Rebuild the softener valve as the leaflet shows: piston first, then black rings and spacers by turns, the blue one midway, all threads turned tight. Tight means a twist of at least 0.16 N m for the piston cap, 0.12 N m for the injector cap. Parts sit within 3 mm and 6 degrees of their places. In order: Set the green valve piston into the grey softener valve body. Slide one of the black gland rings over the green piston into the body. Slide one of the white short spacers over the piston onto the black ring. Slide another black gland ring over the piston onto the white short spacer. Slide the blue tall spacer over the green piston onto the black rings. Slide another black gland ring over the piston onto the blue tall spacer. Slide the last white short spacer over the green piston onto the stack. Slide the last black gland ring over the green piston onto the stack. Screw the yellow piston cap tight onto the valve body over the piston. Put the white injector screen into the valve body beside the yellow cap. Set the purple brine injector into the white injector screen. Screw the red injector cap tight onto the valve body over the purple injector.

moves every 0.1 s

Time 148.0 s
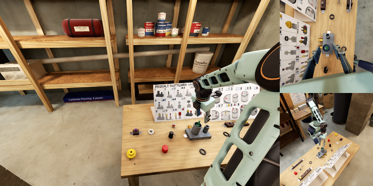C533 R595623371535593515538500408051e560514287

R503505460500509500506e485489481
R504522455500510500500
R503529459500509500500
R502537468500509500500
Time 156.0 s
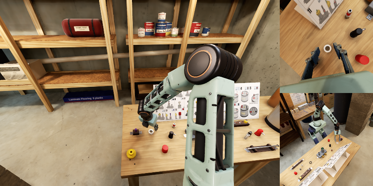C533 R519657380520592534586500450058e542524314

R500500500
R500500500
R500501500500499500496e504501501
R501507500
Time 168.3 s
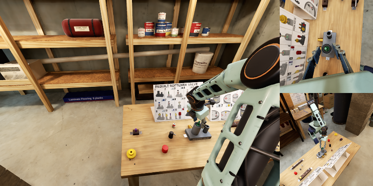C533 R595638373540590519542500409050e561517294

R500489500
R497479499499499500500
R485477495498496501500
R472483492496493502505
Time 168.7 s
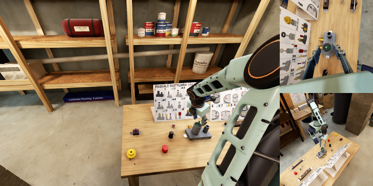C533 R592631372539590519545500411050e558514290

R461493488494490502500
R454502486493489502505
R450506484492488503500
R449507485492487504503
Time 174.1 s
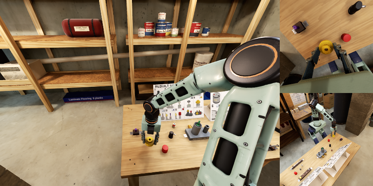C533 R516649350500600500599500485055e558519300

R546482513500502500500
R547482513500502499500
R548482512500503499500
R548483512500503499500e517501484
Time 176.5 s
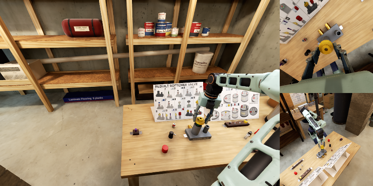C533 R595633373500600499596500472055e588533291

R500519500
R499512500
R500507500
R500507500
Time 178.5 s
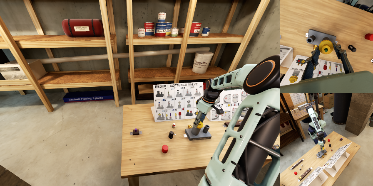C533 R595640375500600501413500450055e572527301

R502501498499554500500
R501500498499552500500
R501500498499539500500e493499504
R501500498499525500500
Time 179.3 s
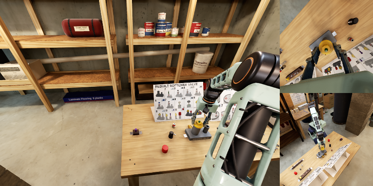C533 R596640375500600501405500530055e566525304

R500500499499508500500
R501501499499518500500
R501501499500532500500
R501501499500543500500
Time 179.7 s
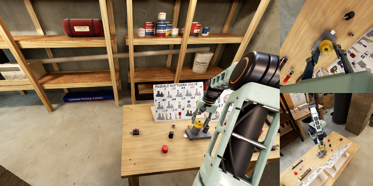C533 R596640375500600500417500555055e564525305

R501501499500548500500
R501501499500550500500
R501501499500549500500
R500501500500549500500
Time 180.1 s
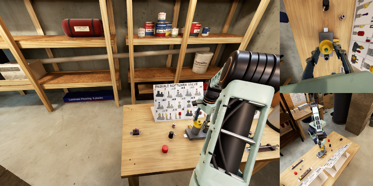C533 R596640374500600500476500597055e559525308

R500501500500550500500e492501505
R500501500500549500500
R500501500500550500500
R500501500500550500500
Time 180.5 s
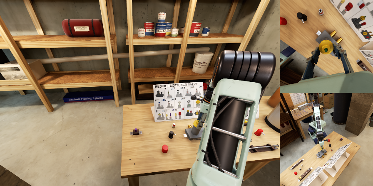C533 R596640374500600500550500587055e555525310

R500501501500550500500
R500501501500550500500
R500501501500549500500
R500501502500550500500
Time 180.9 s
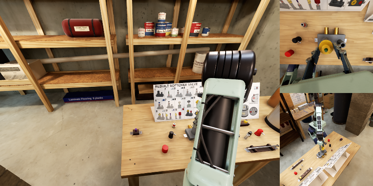C533 R596640373500600500596500529055e549525314

R500501502500550500500
R500501502500548500500
R501501502500537500500
R501501502500522500500
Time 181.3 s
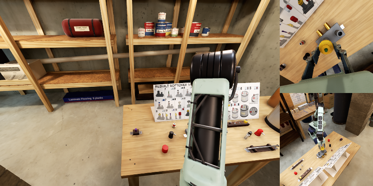C533 R595640373500600500593500463055e544527317

R502501502500511500500
hold
hold
R502501502501500499511
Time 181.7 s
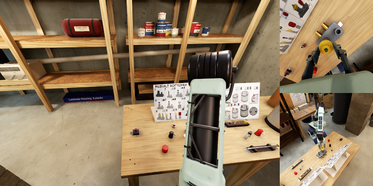C533 R595640374499600499588500453055e543527317

hold
hold
hold
R499500500500498500500
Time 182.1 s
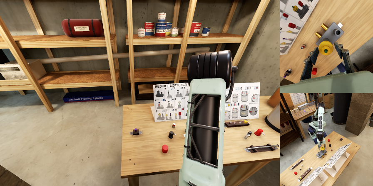C533 R596640374500600500588500453067e543527317

R499499499500492500500
R499498498500483500500e507496494
R500499498500468500500
R501500499500454500500
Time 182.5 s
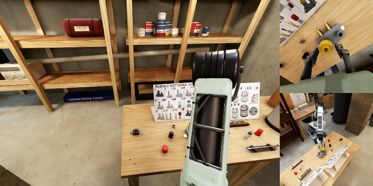C533 R595640373500600500598500480067e546526315

R501500500500449500500
R501500501500447500500
R501500501500448501500
R501500501500448501500
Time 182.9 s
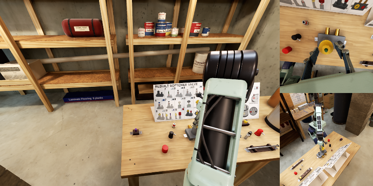C533 R596640373500600500583500555067e551525312

R501499501500447500500
R501499501500448500500
R501500501500449500500
R501501501500447500500e515500492
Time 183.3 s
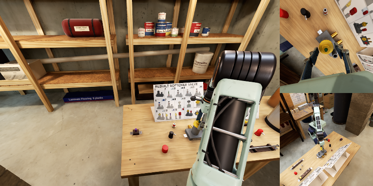C533 R596640374500600500518500598067e556525310

R500500501500448500500
R500499501500448500500
R499500501500448500500
R499500501500448500500
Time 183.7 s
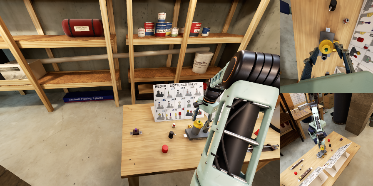C533 R596640374500600500442500582067e562525307

R499500501500448500500
R499500501500447500500
R499501500499447500500
R498501500499447500500
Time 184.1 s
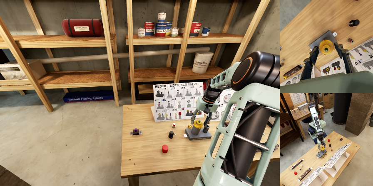C533 R596640375501600500401501515067e566526304

R498500500500448501500e516503492
R499500499500448501500
R500500499500448500500
R498500500500449500500
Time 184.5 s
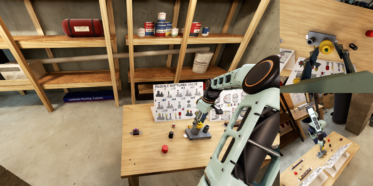C533 R595640374500600500420500440067e572527301

R499500499500448500500
R500500498500448500500
R500500499500447500500
R500500499500448500500e517507492
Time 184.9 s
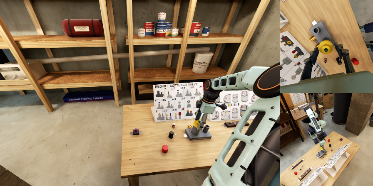C533 R595640374500600500488500401067e578529298

R500501499500447500500
R501500499500448500500
R500500499500448500500
R501500499500450500500
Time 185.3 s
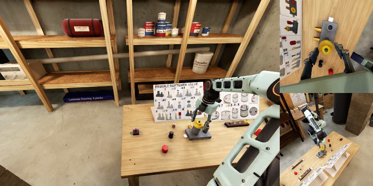C533 R595640373500600500563500422067e585532294

R501501499500462500500
R501500500500477500500
R500500500500489500500
R500500500500497500500
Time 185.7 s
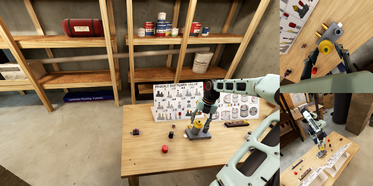C533 R595640373500600500588500453067e588534293

hold
R500500500500501500460
R500500500500501500460
R500500500500500500460
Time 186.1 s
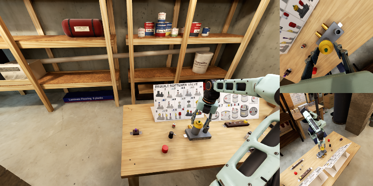C533 R595640373500600500588500453056e588534293

R500500499500500500460
R500500500500501500490
R500500500500508500490
R500501500500517500490
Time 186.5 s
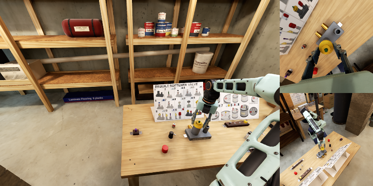C533 R595640373500600500586500449055e587534293

R499501500500532500500
R499501500500547500500e489494505
R499501501500553500500
R500501501500553500500
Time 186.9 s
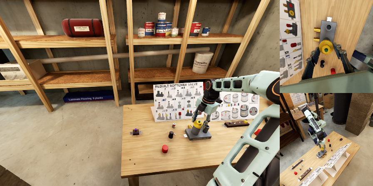C533 R595640374500600500539500408055e583531296

R500501501500553500500
R500501501500554500500
R500501501500554500500
R500501501500554500500
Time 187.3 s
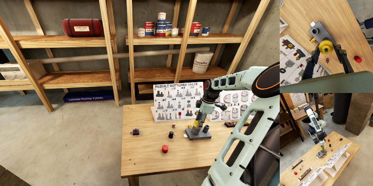C533 R595640374500600500459500409055e576528299

R501501501500553500500
R501501501500553500500
R501501501500552500500
R501501500500553500500e490498505
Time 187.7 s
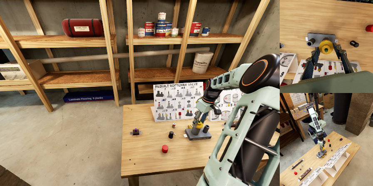C533 R595640375500600500406500467055e570526303

R501501500500553500500
R502501500500554500500
R502501500500553500500
R502501500500554500500
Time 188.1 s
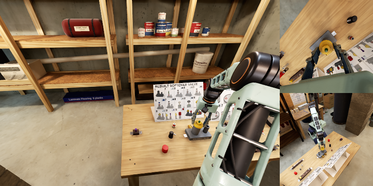C533 R596640375500600500411500546055e565525305

R501501499500553500500
R501501499500553500500
R501501499500554500500
R501501499500553500500e490499505
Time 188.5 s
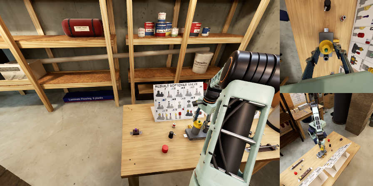C533 R596640374500600500473500596055e559525308

R501501499500553500500
R501501499500553500500
R500501499499553499500
R500501499499553499500
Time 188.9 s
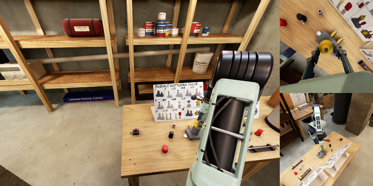C533 R596640374500600500552500585055e554525311

R500501499500553500500
R500501499500553500500e490501506
R499501499499553500500
R499501499499553500500
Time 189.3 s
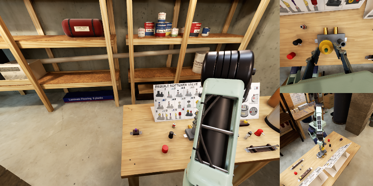C533 R595641373500600501598500521055e549526314

R499501500499554500500
R499501500499551500500
R500501500500538500500
R500501500500524500500
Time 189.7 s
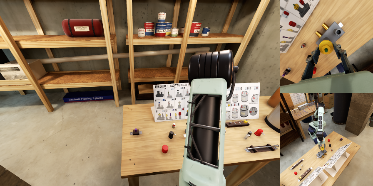C533 R595641374500600500587500451055e543527317

R500501500500512500500
hold
hold
R500501499500499500511
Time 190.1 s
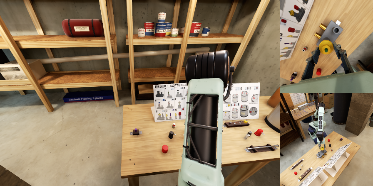C533 R595641374500600500581500442055e542528318

hold
hold
R500500501
R500500501500499500500
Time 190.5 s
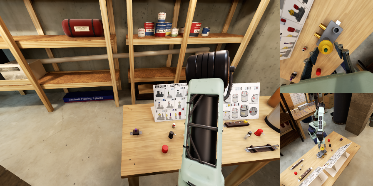C533 R595641373500600500582500442066e542528318

R500499500500492500500
R501499500500483500500
R501499500500468500500
R501500500500455500500
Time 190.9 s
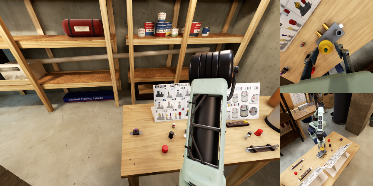C533 R595641373500600500595500468066e544527316

R501500500500449500500
R501500500500448500500
R501500501500448500500
R501500500500448500500
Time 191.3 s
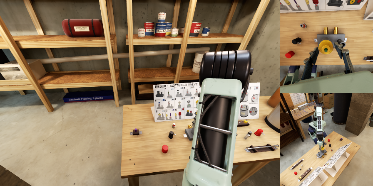C533 R596641373500600500590500544066e549526313

R501500501500447500500
R501500501500448500500
R500500501500449500500
R500499501500448501500
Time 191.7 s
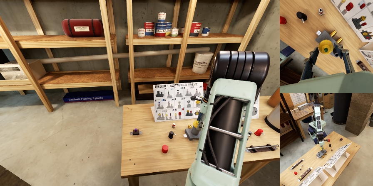C533 R596641374500600500531500595066e554525311

R500499501500447501500
R500500501500447500500
R500501501500447500500
R499500501500447500500e514502493
